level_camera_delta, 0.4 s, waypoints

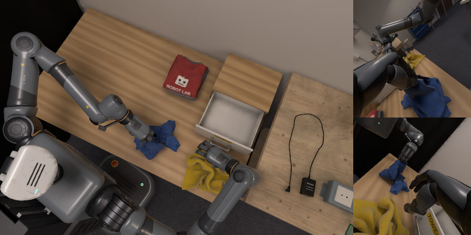R 116 1064 168, -33 90 27, -69 -43 59, 45, tips 17 16 123, 26 77 125, 6 77 125, -15 78 121. L -142 1039 233, 14 99 -10, -81 17 56, 0, tips 15 -38 124, 24 -50 125, 6 -51 125, -13 -48 121. Base. Camera 1196, 0 95 30, 100 0 0

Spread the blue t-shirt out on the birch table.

R501500500500500500501t500500500i500500500m500499500r500500500 L480491514498494498501t505469486i499517492m500509495r500500500 B500500500
